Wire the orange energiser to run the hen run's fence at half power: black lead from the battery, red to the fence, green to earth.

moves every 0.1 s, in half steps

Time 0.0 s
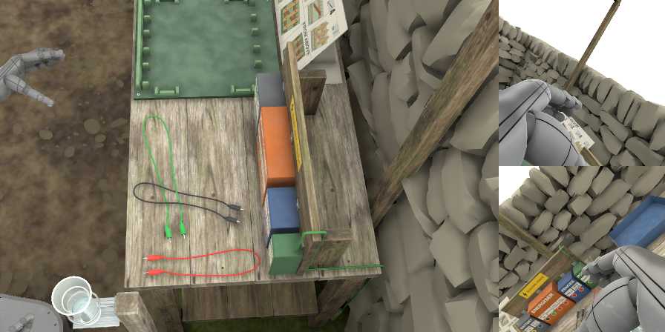C563 R408748301535514593590523462081t513490603i518589604m503590605r489590602l476588586e369763200 L421718403598518495491524403081t513510603i518411604m503411605r489410602l476412586e316734423

R497498500 L497498500
B501504498
B504513493
B508525487
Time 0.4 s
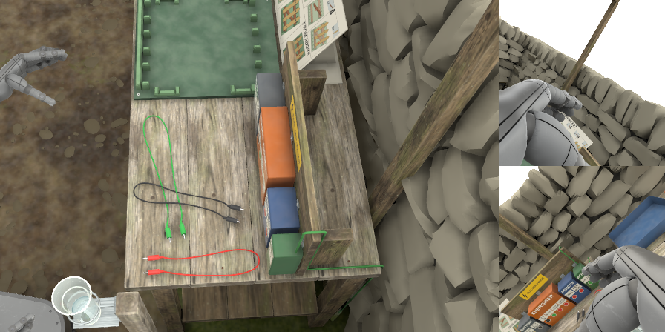C563 R409747301537513592589523461081t513490603i518589604m503590605r489590602l476588586e369763202 L423717403598518494489524404081t513510603i518411604m503411605r489410602l476412586e318734425

B512537481
R504502512 B516546476
B519553473
B520557471
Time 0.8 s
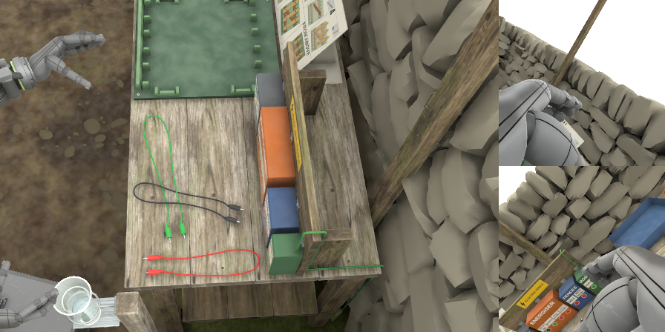C563 R419748315543514589586523455081t513490603i518589604m503590605r489590602l476588586e371763215 L441718416597518486482524405081t513510603i518411604m503411605r489410602l476412586e335734442

B520558470
B519555471
B517550474
B514542478
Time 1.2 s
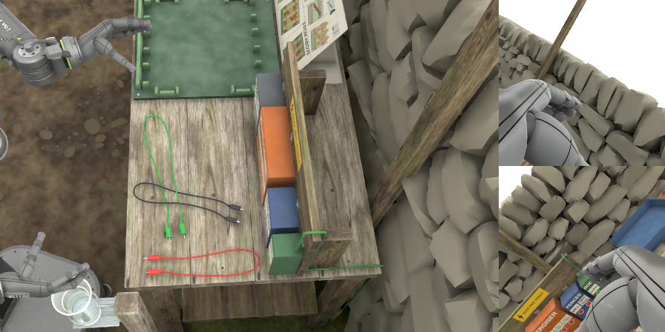C563 R431748327550514585582523448081t513490603i518589604m503590605r489590602l476588586e374763232 L461718426596518478474524406081t513510603i518411604m503411605r489410602l476412586e358734461

B511533482
B507521489
B503509495
hold
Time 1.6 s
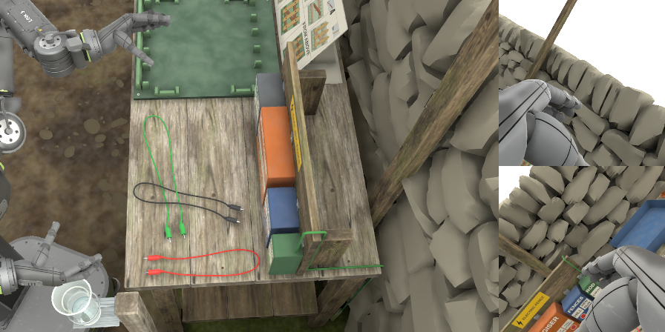C563 R435748331553514584580523445081t513490603i518589604m503590605r489590602l476588586e376763239 L468718429595518476472524407081t513510603i518411604m503411605r489410602l476412586e368734468

hold
hold
hold
hold
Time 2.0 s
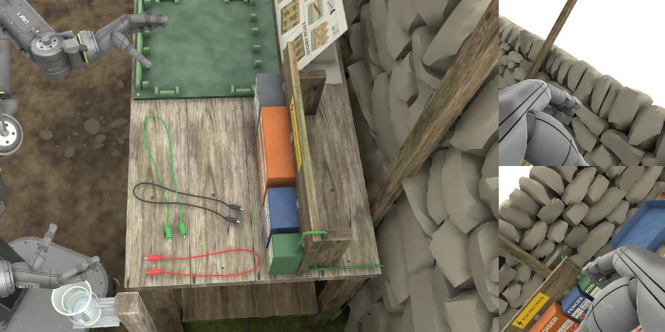C563 R435748330553514584580523445081t513490603i518589604m503590605r489590602l476588586e376763239 L467718428595518476472524407081t513510603i518411604m503411605r489410602l476412586e368734468

L498500501
R496498498
hold
hold
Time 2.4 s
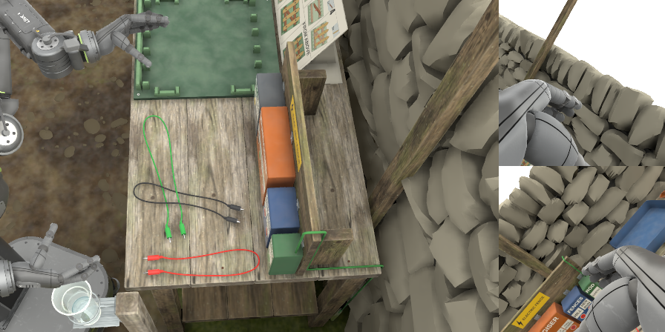C563 R435748330553514584580523445081t513490603i518589604m503590605r489590602l476588586e376763239 L467718428595518476472524407081t513510603i518411604m503411605r489410602l476412586e368734469

hold
hold
Lm500501500
Li498500500m500513500r500507501l500501501
Li497500500m500540488r500532497l501517506
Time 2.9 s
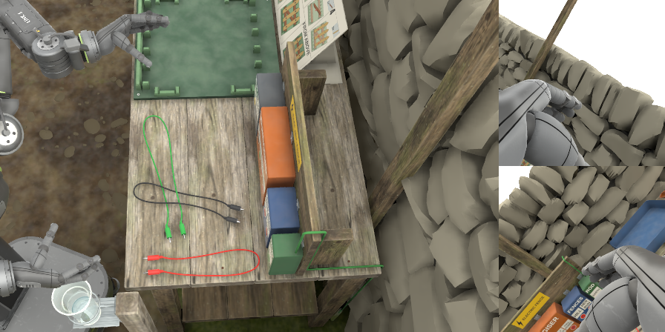C563 R435748330553514584580523445081t513490603i518589604m503590605r489590602l476588586e376763239 L467718428595518476472524407081t513510603i518411604m503411605r489410602l476412586e368734468

Li496500500m501546471r501553476l505544499
Li497500500m502534461r502546460l506552476
Lm502515470r501522459l504534460
Ll501511469
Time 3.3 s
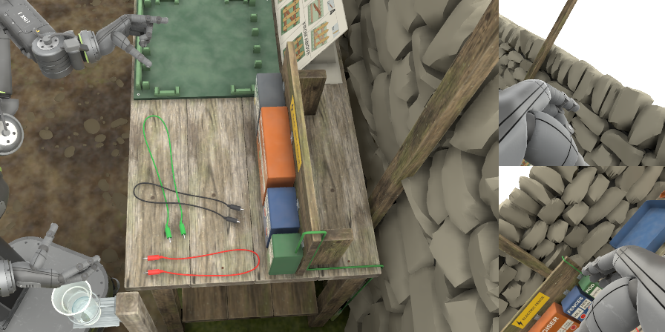C563 R435748330553514584580523445081t513490603i518589604m503590605r489590602l476588586e376763239 L467718428595518476472524407061t513510603i513411604m505462568r491467565l482468566e368734468

Lm500501495r500500493l500499486
Lr500500498l500500496
L502492503510506498500t500495501i500505501r500500498l500500497
L512480511530516494500t500491500i499510499
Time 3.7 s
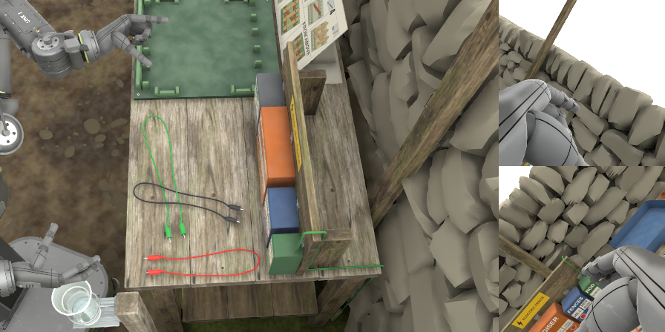C563 R435748330553514584580523445081t513490603i518589604m503590605r489590602l476588586e376763239 L467717428595518475471525408059t513509604i513413604m505463563r491467556l482467551e368735469

L527478515554526489500t500489495i500512494e492536520
L538488513576532486500t500487489i500513487e495540521
L546512500591534483500t500488487i500510488l501500500e505542521
L548536481599534482500t500488491i500510493e519544521
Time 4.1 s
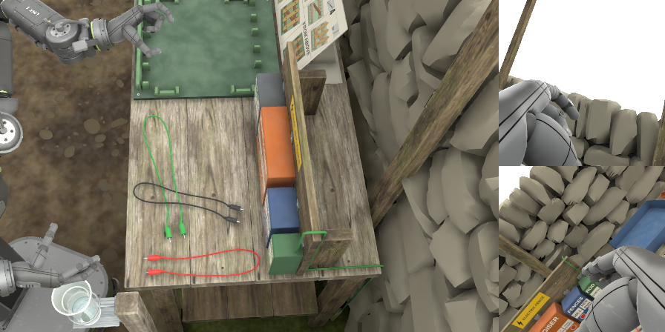C563 R435748330553514584580523445081t513490603i518589604m503590605r489590602l476588586e376763239 L473715430592522468461555426036t513495597i513429595m505463563r491467555l482467550e367741472

L548560464603532480500t501489496i501510498e535550522
L547580448602532478500t501491499i501505500e548554523
L542596434602532478500t501496500i501505500
L536606426600534476500t500499500
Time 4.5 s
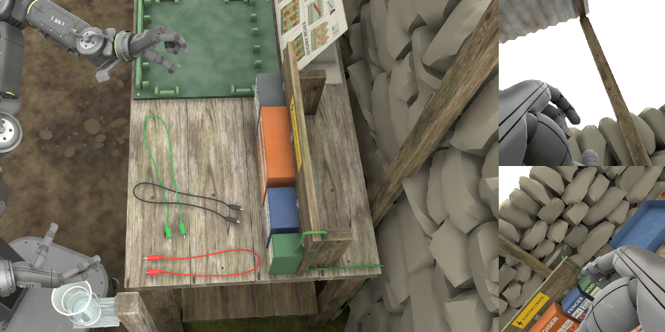C563 R435748330553514584580523445081t513490603i518589604m503590605r489590602l476588586e376763239 L482726424589532467461590481019t514482591i514439591m505463563r491467555l482467550e375750476

L530616421598534473500i500503500
L527622416597536471500t500499499
L522622416593536469500i500502499
L516618421588536468500t500493498i501508497m500500498r500499498l500500498
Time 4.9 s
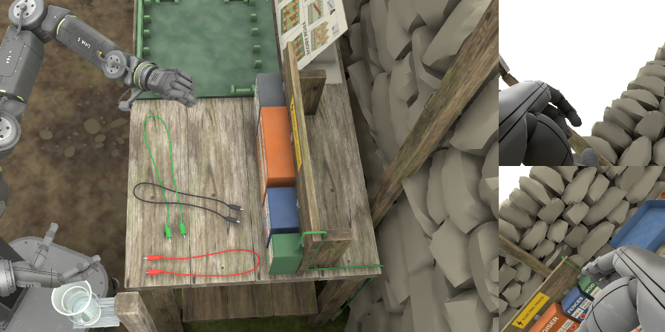C563 R435748330553514584580523445081t513490603i518589604m503590605r489590602l476588586e376762239 L488747410588537470478588543017t514481590i514442591m505463563r491467555l482467550e387763478

L511616424583536469500t500499500i500501500m500500499r500499500l500500499
L505614426579538467500t500500501i499498501r500500501l500500501
L503614427579540467500m500500501l500500501
L500614430579544462500
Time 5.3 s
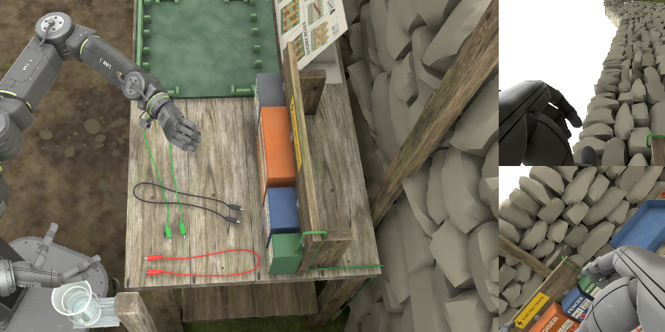C563 R435748330553514584580523445081t513490603i518589604m503590605r489590602l476588586e376762239 L490768397588535468507557582014t514479590i514443591m505463562r491466555l482467550e398775476

L499614432582548460500i500499500
L495608437582550457500
L494600443584554456500
L493596451581556456500
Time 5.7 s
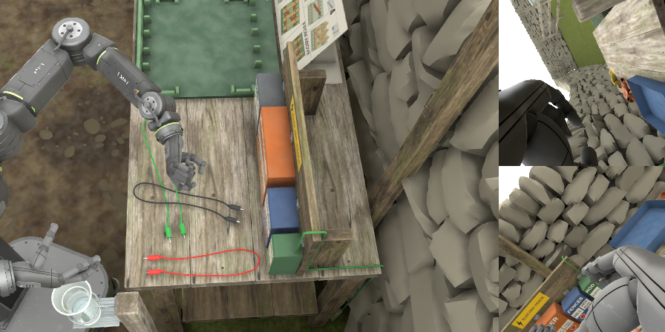C563 R435748330553514584580523445081t513490603i518589604m503590605r489590602l476588586e376762239 L490789383585530457545499589015t514480591i514442591m505463562r491466556l482467550e409774471

L493592459580558457500
L494588467580558457500
L496584473578560458500
L497580482578560458500
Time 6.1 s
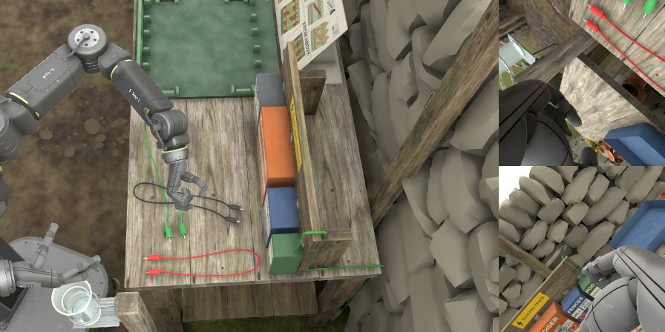C563 R435748330553514584580523445081t513490603i518589604m503590605r489590602l476588586e376762239 L489806377575533443565447555015t514480591i514442591m505463562r491466556l482467550e419772465

L499576488576562459500
L503572498577564461500
L508570504579564462500
L512566511579564462500
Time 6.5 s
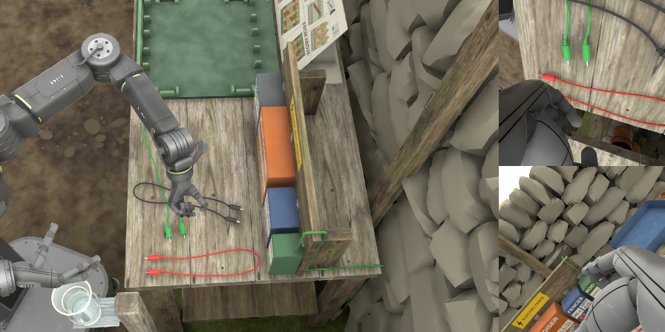C563 R435748330553514584580523445081t513490603i518589604m503590605r489590602l476588586e376762239 L489820375560545434558418497015t514480591i514442591m505463562r491466556l482467550e428771457

L515562514578564465500
L519558521578562465500e543482446
L523554526581562466500e542478441
L526550531582560467500e539478441
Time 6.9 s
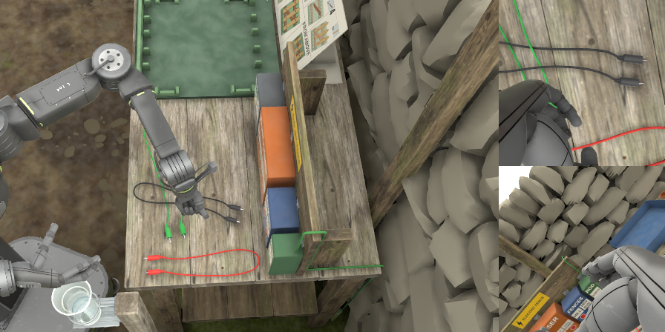C563 R435748330553514584580523445081t513490603i518589604m503590605r489590602l476588586e376762239 L493832379546565439527425440015t514480591i514442591m505463562r491466556l482467550e435768448

L528548534585558468500e536484440
L531544534586556469500
L534542535588554468500
L533534530581546473500
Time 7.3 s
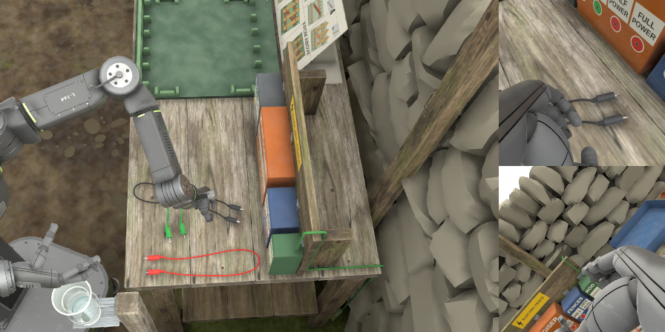C563 R435748330553514584580523445081t513490603i518589604m503590605r489590602l476588586e376763239 L498841386542583463488464407015t514480591i514442591m505463562r491466556l482467550e441766438

L527528525569536476500
L520526515547524484500
L513528505526512489500
L508522501
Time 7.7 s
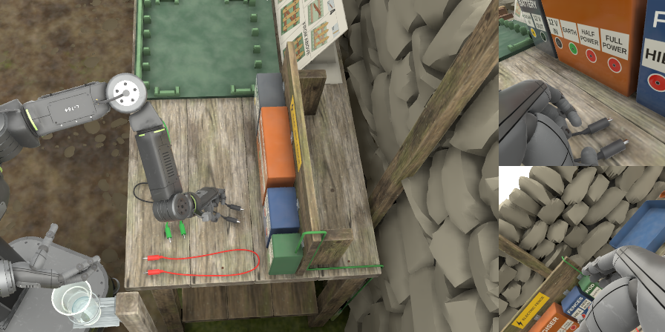C563 R435748330553514584580523445081t513490603i518589604m503590605r489590602l476588586e376762239 L503846390547587483468499405015t514480591i514442591m505463562r491466556l482467550e445768430

L502512499503502498500
hold
hold
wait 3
L496498501
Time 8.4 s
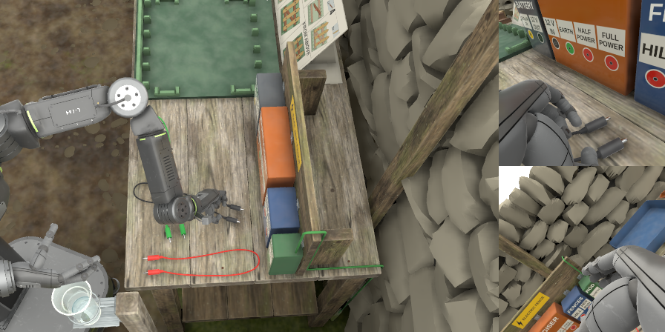C563 R435748330553514584580523445081t513490603i518589604m503590605r489590602l476588586e376763239 L504848390548587484468500405015t514480591i514442591m505463562r491466556l482467550e446769429

hold
hold
hold
L511506495500494500500
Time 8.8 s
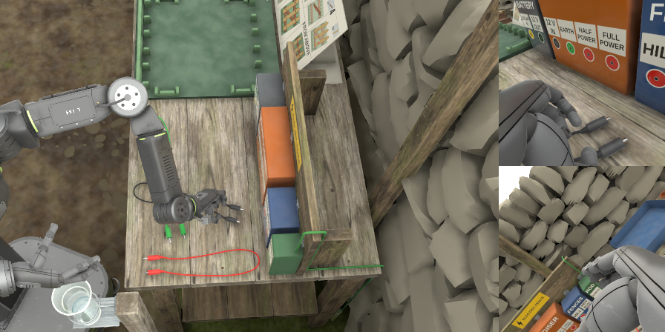C563 R435748330553514584580523445081t513490603i518589604m503590605r489590602l476588586e376763239 L504848390548587484468500405015t514480591i514442591m505463562r491466556l482467550e446769429

L523518491498490501500
L528534488498488501500
L524544488500490500500
L514544492500492500500
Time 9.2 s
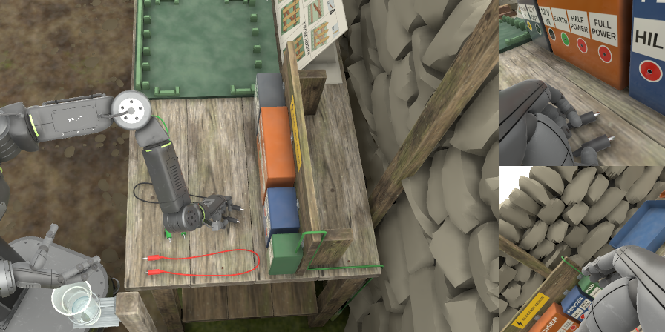C563 R435748330553514584580523445081t513490603i518589604m503590605r489590602l476588586e376763239 L508854388548587487474500403015t514480591i514442591m505463562r491466556l482467550e448773423

L507538495
L502528499
L500522500
L497514500
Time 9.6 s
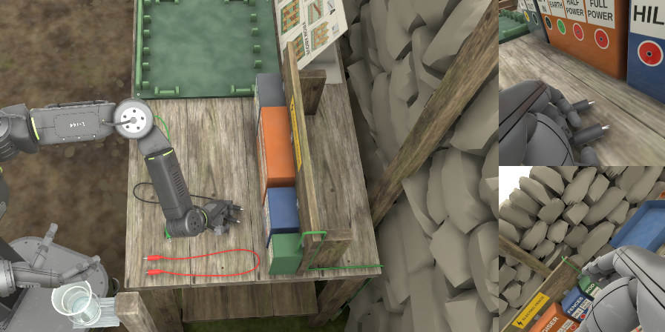C563 R435748330553514584580523445081t513490603i518589604m503590605r489590602l476588586e376762239 L509859387548587488476500403015t514480591i514442591m505463562r491466556l482467550e448777420

L497508500
L498502497
hold
hold
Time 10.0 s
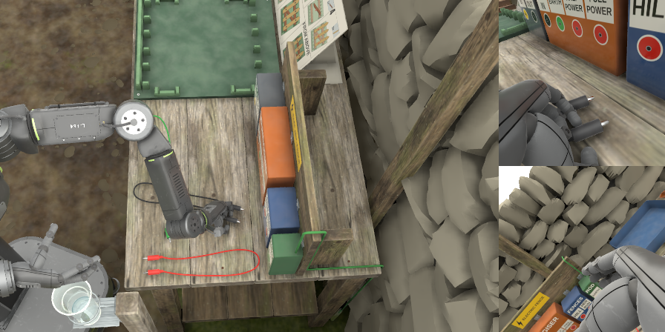C563 R435748330553514584580523445081t513490603i518589604m503590605r489590602l476588586e376763239 L509860387548587487475500403015t514480591i514442591m505463562r491466556l482467550e449778419

hold
Lt500497500i500503500
Lt501495500i501505500
hold
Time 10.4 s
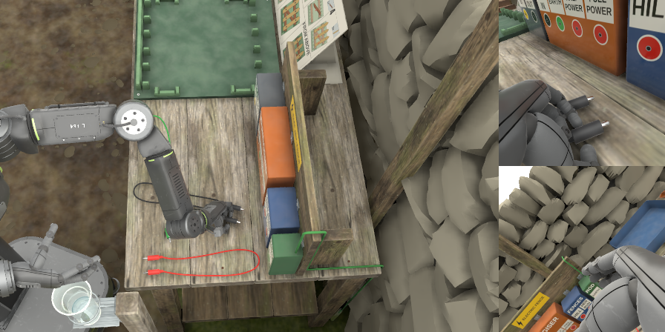C563 R435748330553514584580523445081t513490603i518589604m503590605r489590602l476588586e376763239 L509860387548587487475500403011t514477591i514444591m505463562r491466556l482467550e449778419

Li500505500
Li500505500
Lt500499499i500505500
Lt500498500i501505500
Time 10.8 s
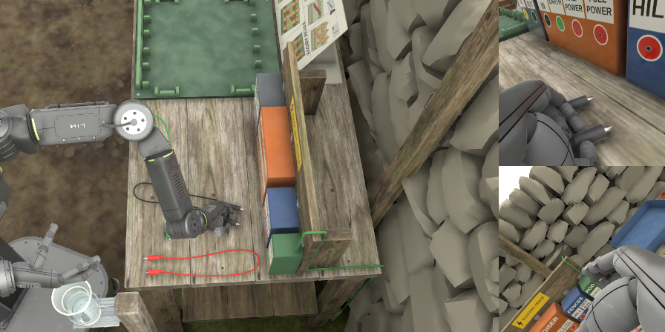C563 R435748330553514584580523445081t513490603i518589604m503590605r489590602l476588586e376763239 L509860387548587487475500403005t515474590i515450592m505463562r491466556l482467550e449778419

Lt500497500i501505500
Lt500501500i500501500
Lt501490495i502509494m500500499r500500498l501500499
Lt502480488i504518486m500500497l501500498
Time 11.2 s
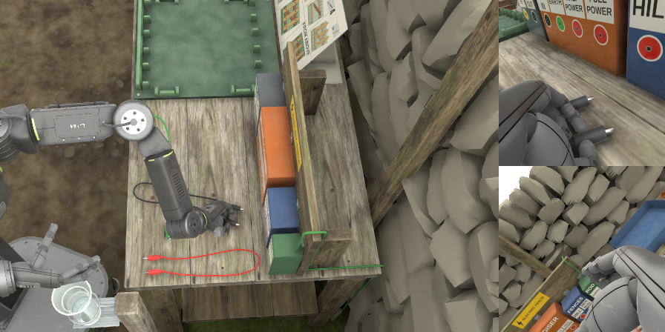C563 R435748330553514584580523445081t513490603i518589604m503590605r489590602l476588586e376763239 L509860387548587487475500403004t515474590i516452592m505463562r491466555l482467550e449778419

Lt503474482i505523480r500500497
L497494502t503476483i504522481m500500497l501500498
L496474512t503478486i504520485m500500497r500500498l501500498
L497450527498496501500t502483490i503517489r500500498
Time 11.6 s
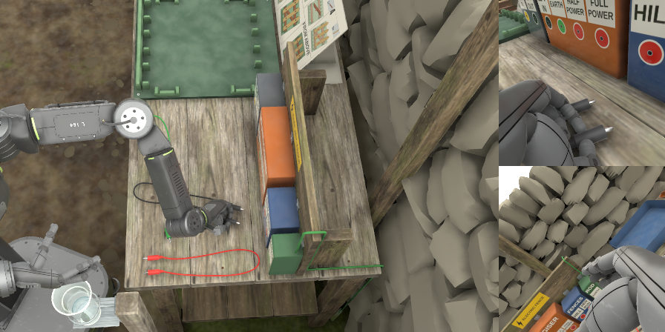C563 R435748330553514584580523445081t513490603i518589604m503590605r489590602l476588586e376763239 L509858388548587487475500403003t515473591i516452592m505463557r492467552l483467547e448777420

L496434561495490503500t501487492i502514491m500500497r500500498l500500498e484454557
L495432594490484507500r500500498l500500498
L496442620487482506500t501485491i502515490m500500498r500500498
L497458632487480506500t501487493i501514491m500500498r500500498l500500498
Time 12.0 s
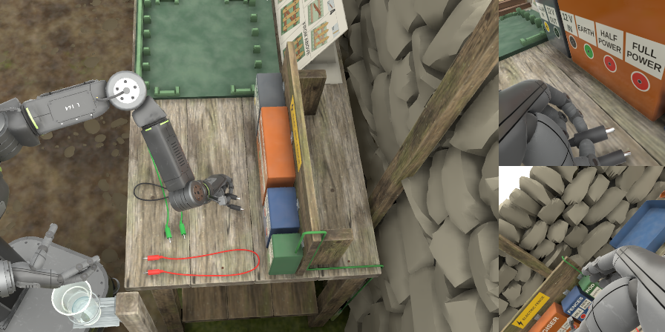C563 R435748330553514584581523445081t513490603i518589604m503590605r489590602l476588586e376762239 L509848402546588487483494402003t515473591i517452592m505463555r492467550l482467545e444770433

L500472636490480507500r500499498
L504482639490482507500m500499498l500499499
L511490638490482507500r500499499l500499499
L518498634487480506500r500499499
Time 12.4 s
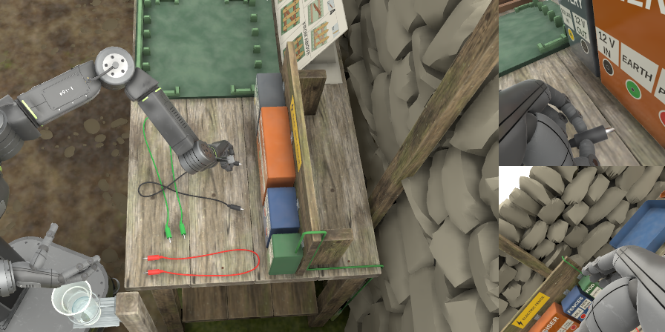C563 R435748330553514584580523445081t513490603i518589604m503590605r489590602l476588586e376762239 L510844426544589486495487401003t515473591i516452592m505462553r492466548l482466544e435769449

L524506618489480508500
L529512594490482507500t502485491i502515490r500499499l500499499
L533514562493486505500t503482490i503517488
L531514534t503480487i504519485r500499499e516524481
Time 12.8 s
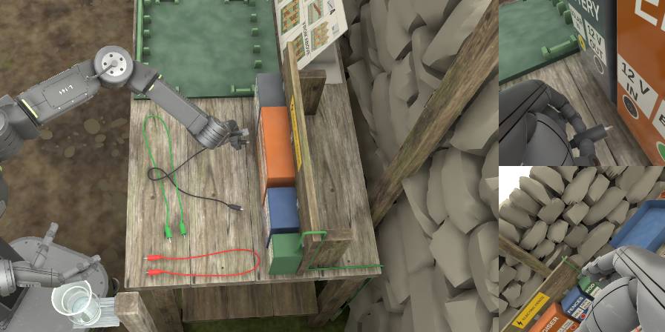C563 R435748330553514584580523445081t513490603i518589604m503590605r489590602l476588586e376762239 L516847445542590484507480402003t515473591i515452592m505462553r492465547l482465543e433771451

L520508515t503477485i505521483
L508502504500498500500t503475483i506523481
Lt503479487i505520485
Lt502483490i504516489m500499499r499499499l500499499
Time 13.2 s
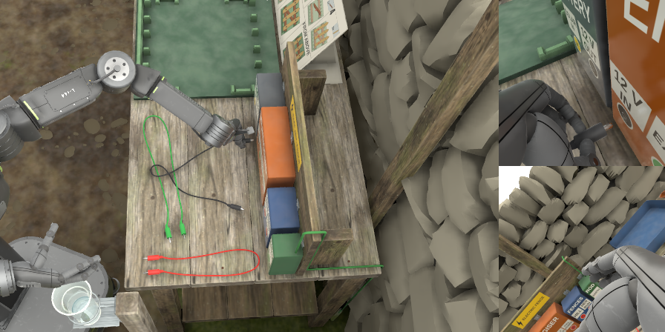C563 R435748330553514584580523445081t513490603i518589604m503590605r489590602l476588586e376762239 L518848446541590485508479402003t516473591i515452592m505462552r492464547l482465542e435774450

Lt501487492i503513491
L497498500
Lm500501500l500500501
L501496502
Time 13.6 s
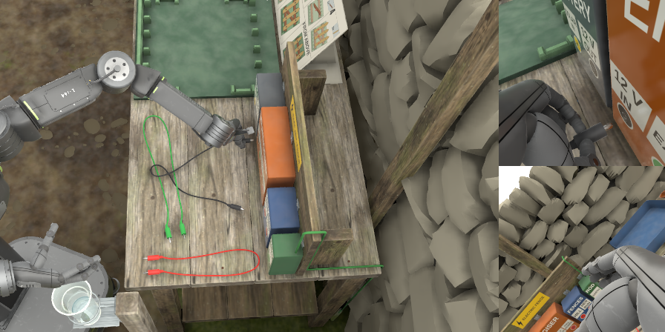C563 R435748330553514584580523445081t513490603i518589604m503590605r489590602l476588586e376762239 L518848446542590485508480402003t515473591i515452592m505462552r491463546l481464542e435774450

L509494503500504497500
L515492504
L514494502
L510496500
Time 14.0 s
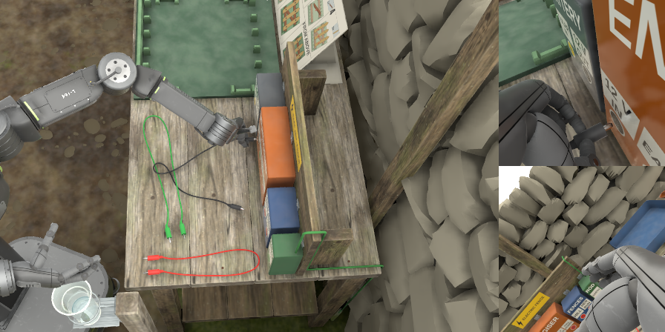C563 R435748330553514584580523445081t513490603i518589604m503590605r489590602l476588586e376762239 L520847447542589484506479402003t515473591i515452592m505462552r491463546l481464542e435774449

L507496500
L504496499
L504496499
L504496499
